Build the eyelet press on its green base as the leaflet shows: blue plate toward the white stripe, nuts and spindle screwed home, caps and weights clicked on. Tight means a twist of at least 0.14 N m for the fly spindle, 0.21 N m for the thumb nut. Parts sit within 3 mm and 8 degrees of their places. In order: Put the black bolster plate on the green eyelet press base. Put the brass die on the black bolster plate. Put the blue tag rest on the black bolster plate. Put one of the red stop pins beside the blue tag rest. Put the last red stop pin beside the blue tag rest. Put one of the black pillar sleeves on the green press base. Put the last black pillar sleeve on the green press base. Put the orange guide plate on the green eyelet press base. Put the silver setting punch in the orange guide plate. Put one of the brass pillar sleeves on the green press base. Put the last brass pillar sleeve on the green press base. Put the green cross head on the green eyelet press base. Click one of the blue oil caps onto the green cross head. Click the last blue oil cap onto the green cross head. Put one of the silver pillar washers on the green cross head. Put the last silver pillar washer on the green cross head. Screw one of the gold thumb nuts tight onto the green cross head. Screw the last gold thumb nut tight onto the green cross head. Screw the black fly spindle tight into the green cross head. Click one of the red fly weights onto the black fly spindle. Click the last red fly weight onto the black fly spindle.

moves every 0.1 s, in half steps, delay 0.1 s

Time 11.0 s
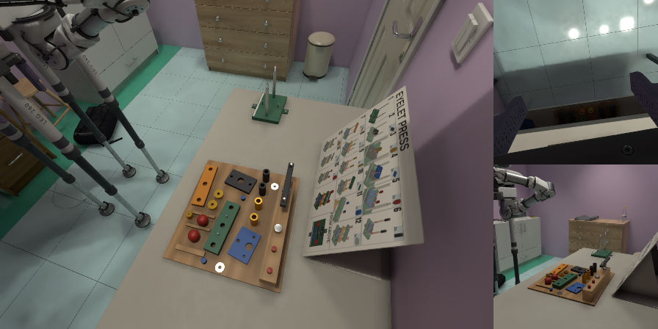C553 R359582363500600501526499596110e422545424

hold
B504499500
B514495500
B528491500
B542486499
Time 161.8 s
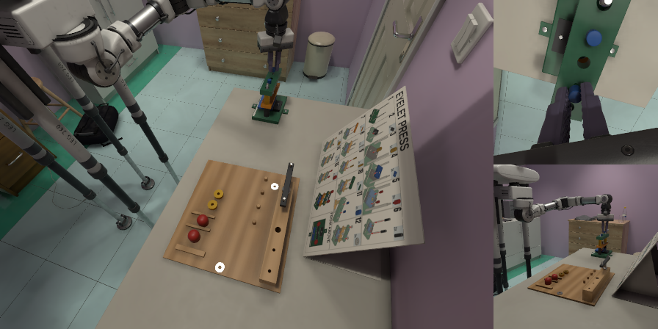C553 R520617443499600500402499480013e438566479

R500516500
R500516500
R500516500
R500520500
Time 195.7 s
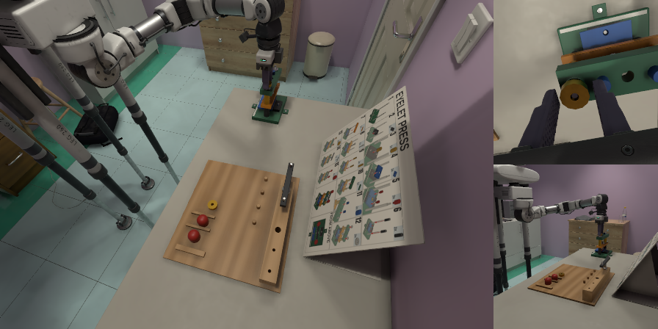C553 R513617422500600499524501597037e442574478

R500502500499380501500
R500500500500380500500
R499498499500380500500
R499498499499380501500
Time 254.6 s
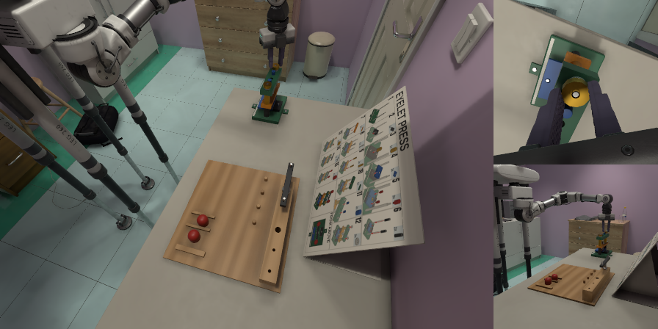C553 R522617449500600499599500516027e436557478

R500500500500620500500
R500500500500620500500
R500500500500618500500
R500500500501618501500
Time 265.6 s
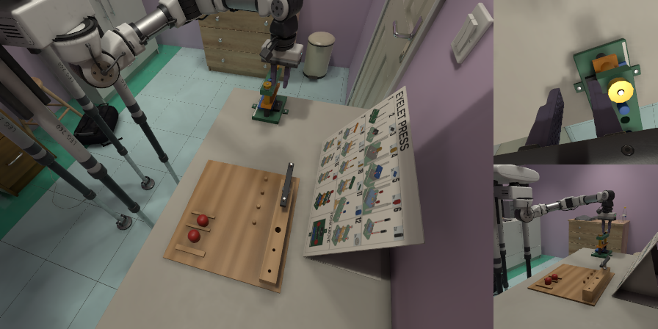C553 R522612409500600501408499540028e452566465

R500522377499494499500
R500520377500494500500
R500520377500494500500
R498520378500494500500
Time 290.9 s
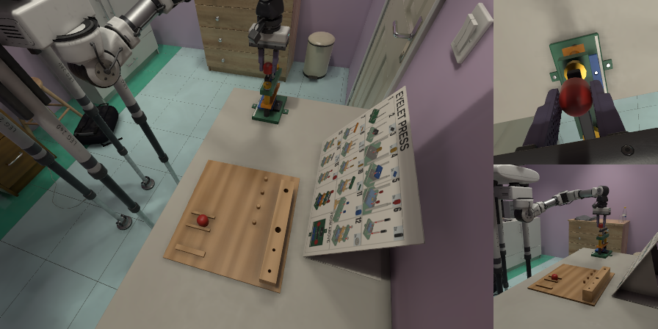C553 R513605423499600500405499533031e439556474

R499518499
R500518500
R500516500
R500516500
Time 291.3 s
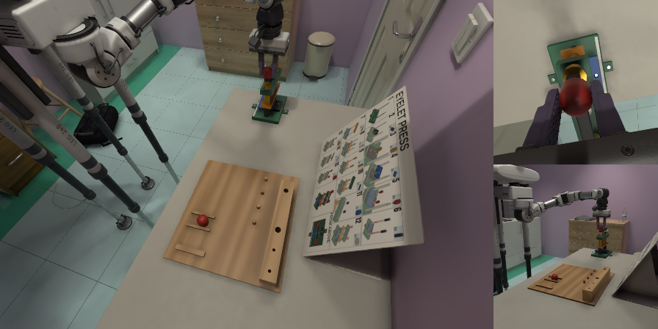C553 R513608423499600501406499533031e440557475

R500522500
R500526500
R500526500
hold
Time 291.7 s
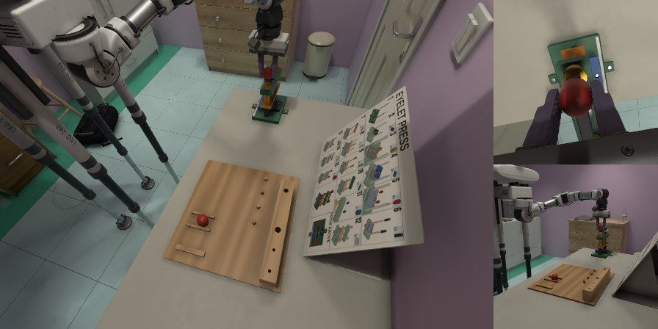C553 R513609423500600501405500533032e440558475

hold
hold
R500514500
R500506500
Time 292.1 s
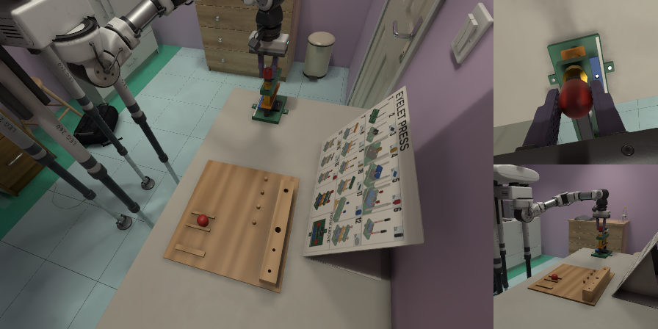C553 R513609423500600501405499532032e440558475

R500500500
R500494500
R500492500
hold
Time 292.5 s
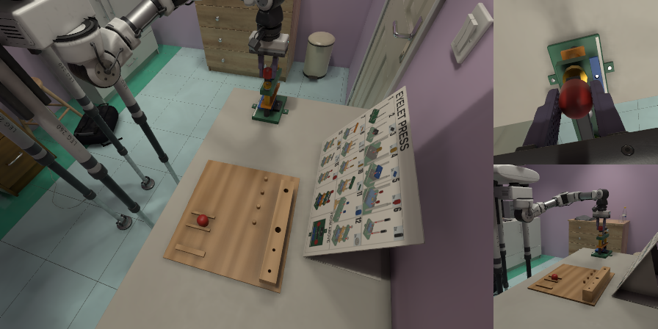C553 R513609423499600501405499533031e440558475

hold
R500492500499502501510
R500492500499502501509
hold
R500492500500500500500
hold
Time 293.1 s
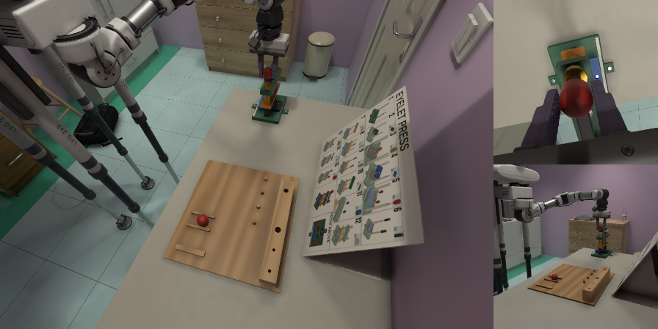C553 R513609423499600500406499533041e440558475

hold
hold
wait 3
R500486500
R499466499
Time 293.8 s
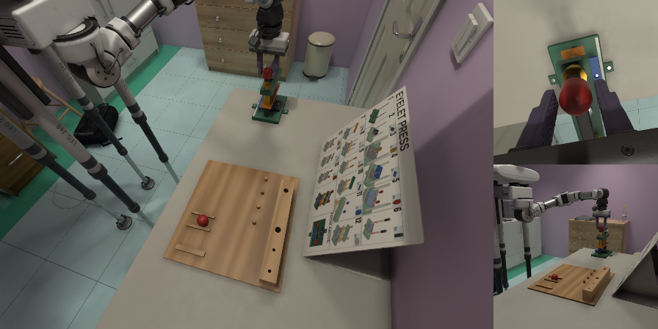C553 R513608423499600500406499533040e440558475

R497446494
R492440485
R482464461e502472486
R469498436e508482486
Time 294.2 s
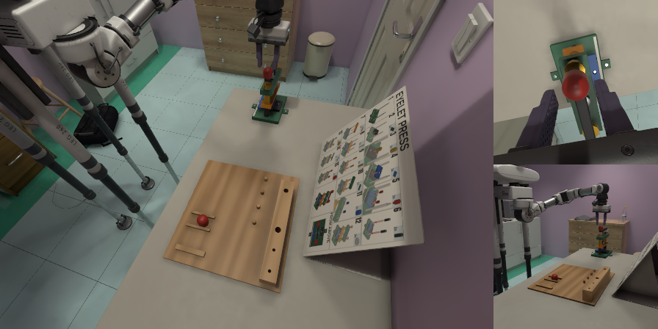C553 R512599421499600500406499533040e439553473

R459528412500498500500
R452542398500498500504
R449548393500498500500
R448548392
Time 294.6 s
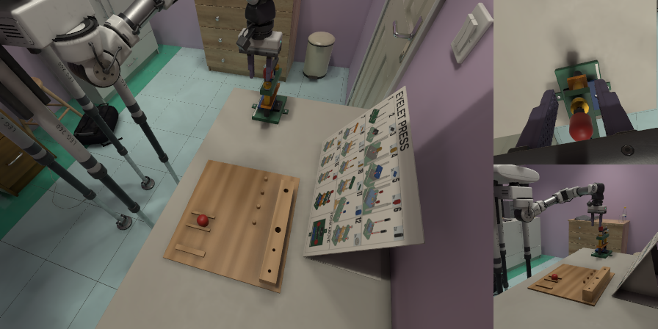C553 R504602405499600501405499532040e442551470

R448548392e543516463
R448548392499498501500e552536458
R448548392e555536450
R448548392
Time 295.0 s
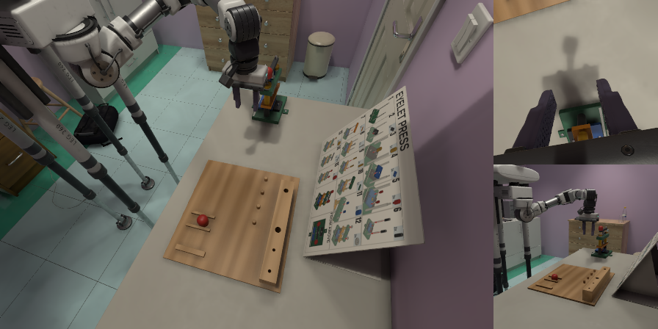C553 R493612383499600501405499531044e451555462

R448546392
R448546392499498499500
R448548392
R448548392
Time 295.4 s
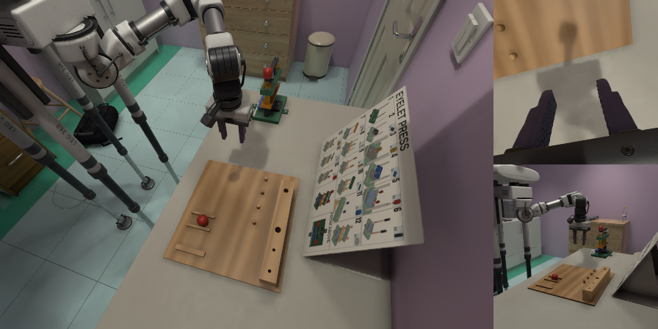C553 R482622361499600501405499530044e461558448

R448548392
R449546393499498501500
R449546393
R449546393499498499500
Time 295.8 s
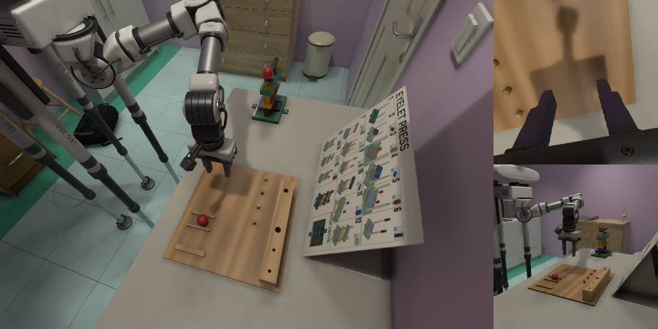C553 R472632338499600501404499529044e470561428

R451544400
R457542411
R471538440
R486532471
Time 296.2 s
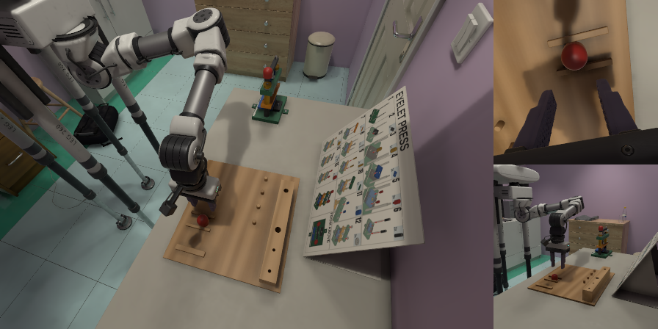C553 R462641318499600501404499528044e473566406

R497518492
hold
hold
hold
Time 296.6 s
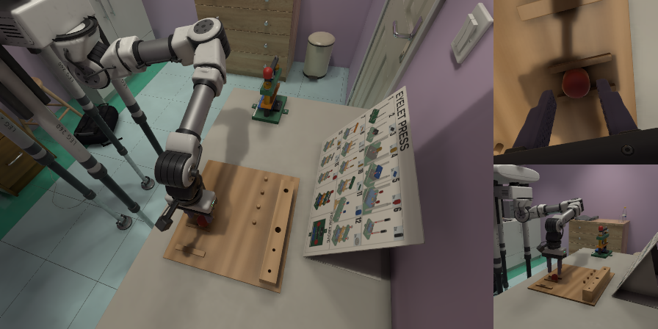C553 R460646314499600501404499528044e473569402

R500510500
R500522500
R500534500
R500536500
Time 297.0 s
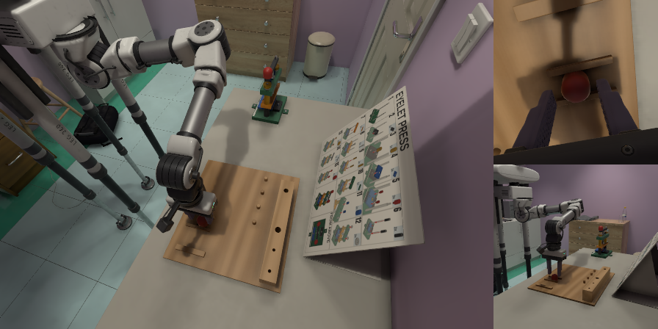C553 R460649314499600501404499528044e473570402

R500528500
R500518500
hold
hold
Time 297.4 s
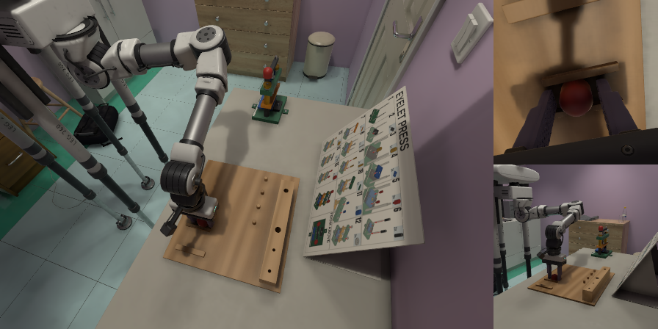C553 R460654314499600501404499528044e474573401

hold
R501500501500498500476
hold
hold
hold
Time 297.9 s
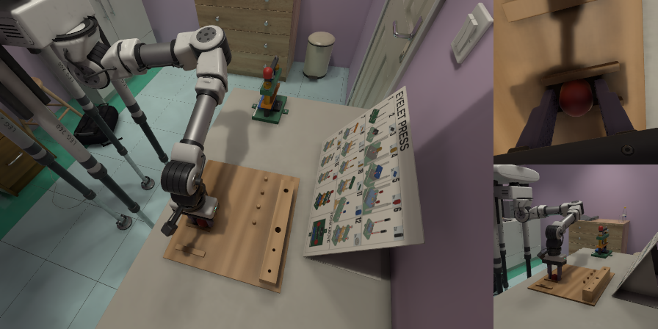C553 R460654314499600500404499528033e474573401

hold
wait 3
R500482500
R502462504
R511438524
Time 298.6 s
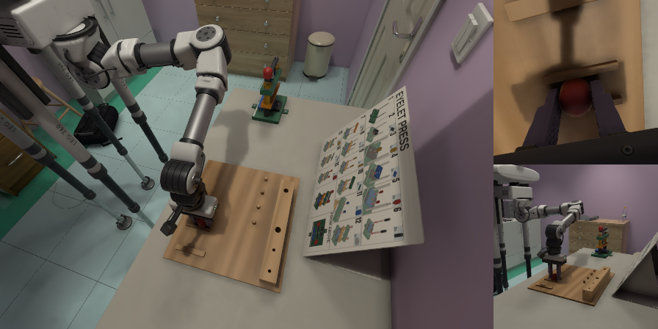C553 R460652314499600501404499528032e474572401

R523428552500498500500
R538428582500496500500
R546440603
R551446613501496501500
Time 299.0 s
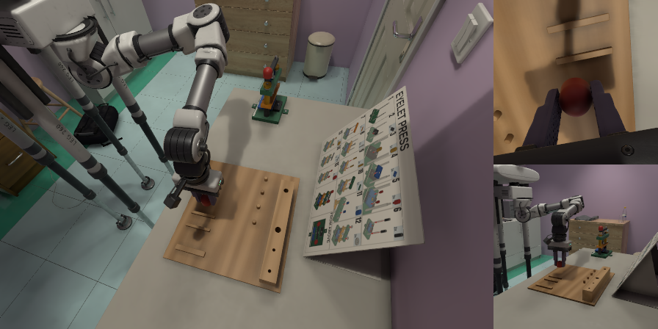C553 R466638326500600500403500526032e472564413

R552446614501494501500
R552446614500494500500
R552446614500494500500
R552448614
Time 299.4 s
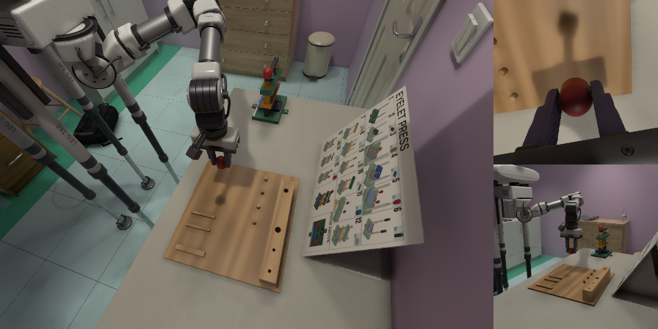C553 R476627350500600500403500523032e466559437

R552446614501496501500
R552446614503494500500
R552446614501494499500
R552446614500494500500
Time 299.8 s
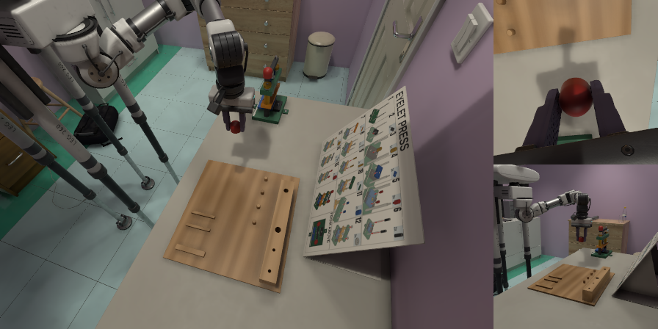C553 R487616373499600500402499519032e456555456

R552446614500494500500
R552446614
R551448613503496500500
R552450614501494501500
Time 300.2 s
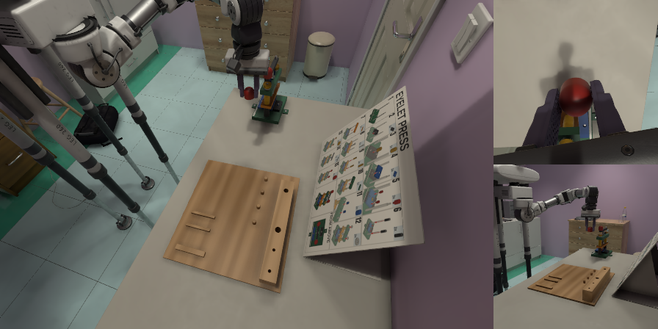C553 R498605397499600499401500516032e445553468

R554454615500494500500
R554468618501494499500
R554484621501494499500
R555500622503494500500
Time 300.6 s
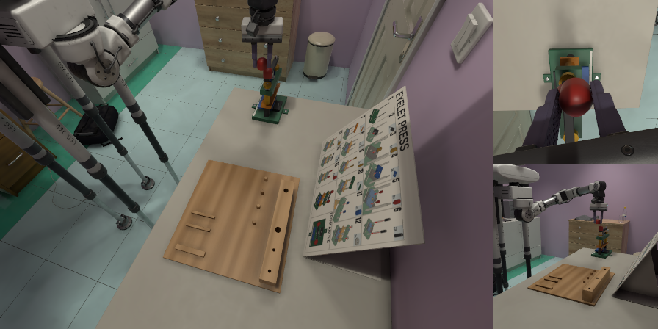C553 R509597420499600499401499512032e438553474

R557512621500494500500
R549520606500496500500
R540524589501496499500
R526526554
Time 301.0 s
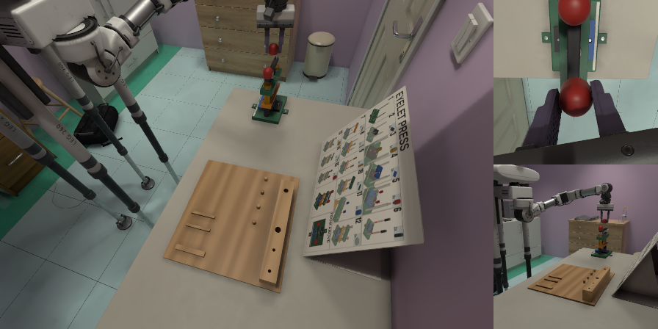C553 R520599444499600499400499508032e437557477

R512526525
R503518506
R501506501
hold
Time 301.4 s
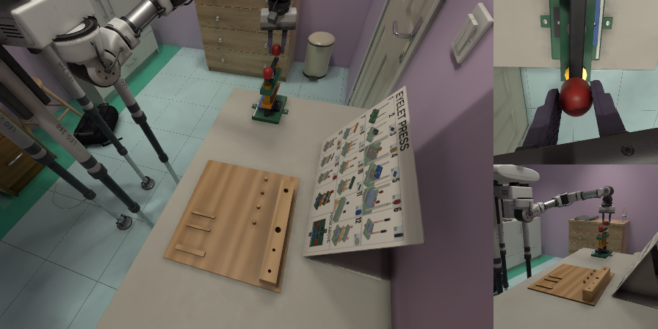C553 R522604449500600500400500508032e437559478

hold
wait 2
R499504499
R499510499
R500514500
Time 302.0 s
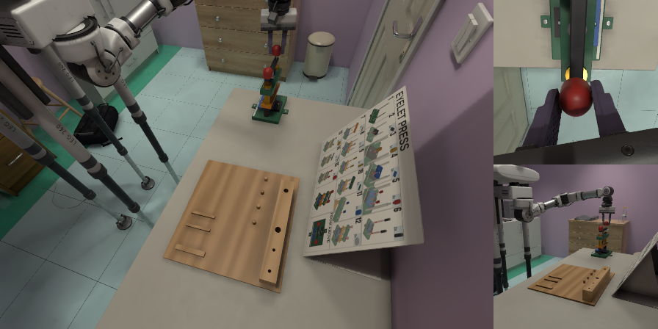C553 R522604449500600500400500508032e437559478

R500516500
R500518500
R500518500
R500518500
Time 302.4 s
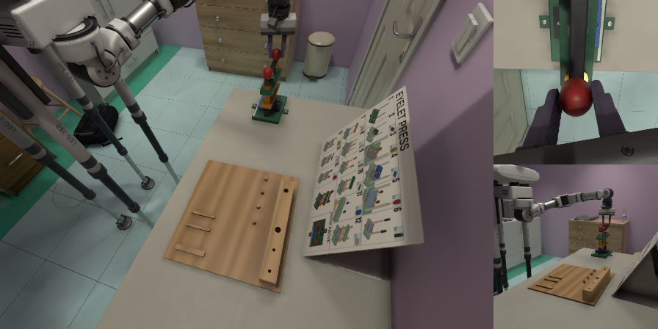C553 R522608449500600500400500508032e437561478

R500518500
R500524500
R500530500
R500528500
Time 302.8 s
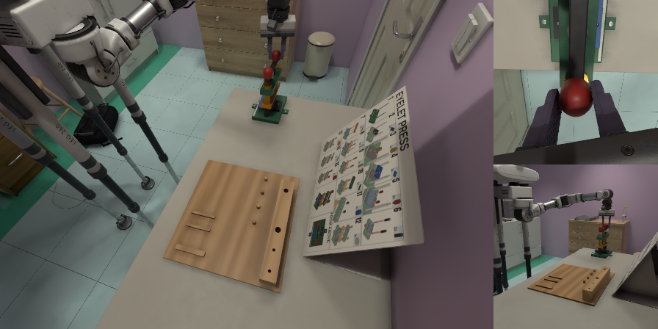C553 R522609449500600500400500507032e437562479

hold
hold
R500512500
R500506500
R500500500
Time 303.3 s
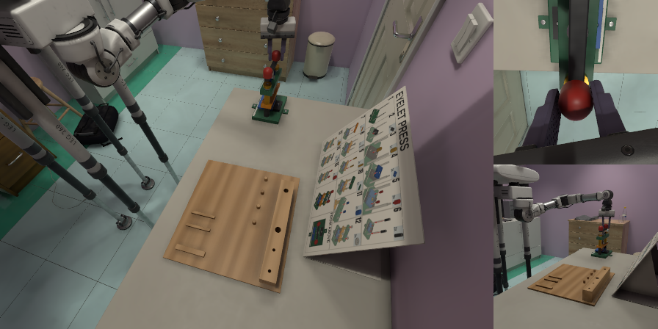C553 R522610449500600500400500507032e437563479

R500494500
R500492500
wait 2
R500494500500500500510
R500494500500500500509
hold
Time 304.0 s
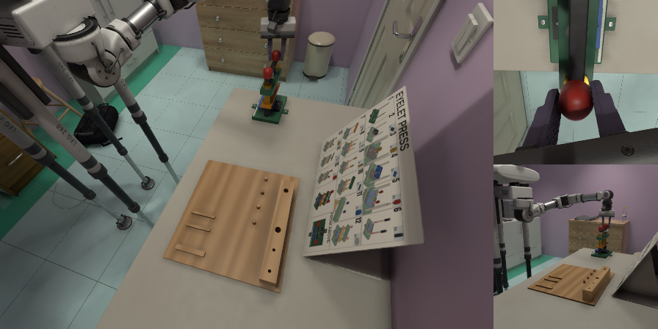C553 R522610449500600500400500507032e437562479

hold
hold
hold
hold
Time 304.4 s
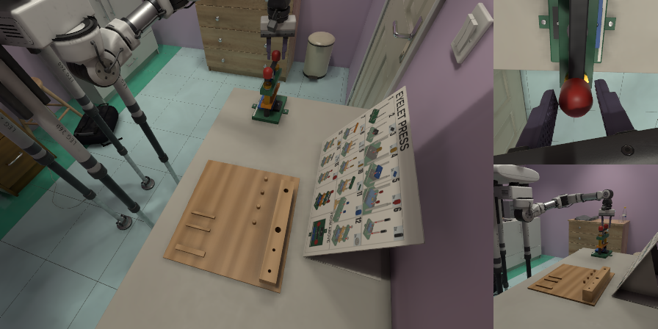C553 R522609449500600500400500507041e437562479

hold
R500482500
R497462500500500500540
R487438496500500500540
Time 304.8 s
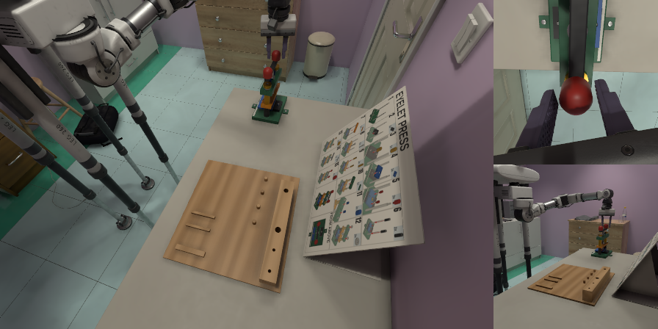C553 R522607449500600500400500507041e437561478

R470428491500500500540
R448432485500500500540
R429444480499500501540
R420452477499500501534
